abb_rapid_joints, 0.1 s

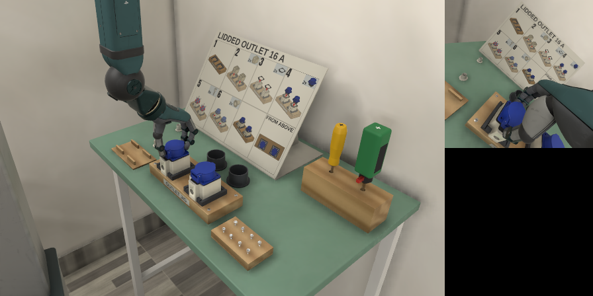R joints 75 60 122 -39 3, 189 -432 96, 3 1 -100, 21 -98 0, 48, tips 15 13 125, 24 76 125, 7 76 126. Torso joints 838. Base. Camera -582 -176 608, 75 -38 -54, -44 -90 1
MoveAbsJ [75.5,59.8,122.4,-39.2,2.9], vmax, fine, tool0;
g_MoveTo 47.5;
Set_thumb [14.6,13.4,124.6];
Set_index [23.9,75.8,125.5];
Set_middle [7.1,76.1,125.5];
Set_torso [838.1];
Set_base [0.0,0.0,0.0];

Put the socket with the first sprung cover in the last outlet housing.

g_MoveTo 33.8;
Set_thumb [14.6,14.4,124.6];
Set_middle [7.1,75.6,125.5];
Set_base [0.1,0.0,0.0];
